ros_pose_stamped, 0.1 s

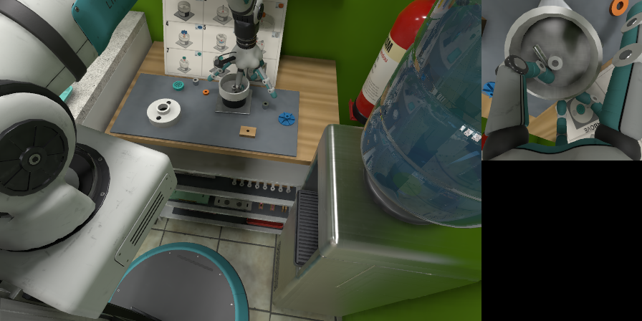R 704 -22 63, 0 -1 -100, 100 1 0, 47, tips 0 -31 132, 113 -36 129, 19 26 133, -19 26 133, -113 -36 129. Base. Camera 2 -266 704, 52 19 -83, 36 -93 2
pose: {position: {x: 0.7036, y: -0.0221, z: 0.0631}, orientation: {x: 0.702, y: 0.712, z: -0.002, w: 0.002}}
gripper: {position: 0.0474}
thumb: {thumb_x: 0.0000, thumb_y: -0.0313, thumb_z: 0.1322}
index: {index_x: 0.1125, index_y: -0.0364, index_z: 0.1295}
middle: {middle_x: 0.0189, middle_y: 0.0257, middle_z: 0.1326}
ring: {ring_x: -0.0188, ring_y: 0.0258, ring_z: 0.1327}
little: {little_x: -0.1127, little_y: -0.0365, little_z: 0.1291}
base: {forward: 0.0000, left: 0.0000, turn_left: 0.000}

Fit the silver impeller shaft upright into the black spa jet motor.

pose: {position: {x: 0.6984, y: -0.0206, z: 0.0641}, orientation: {x: 0.702, y: 0.712, z: -0.001, w: 0.003}}
gripper: {position: 0.0478}
thumb: {thumb_x: 0.0000, thumb_y: -0.0317, thumb_z: 0.1325}
index: {index_x: 0.1127, index_y: -0.0364, index_z: 0.1289}
middle: {middle_x: 0.0193, middle_y: 0.0258, middle_z: 0.1325}
ring: {ring_x: -0.0189, ring_y: 0.0255, ring_z: 0.1324}
little: {little_x: -0.1128, little_y: -0.0364, little_z: 0.1290}
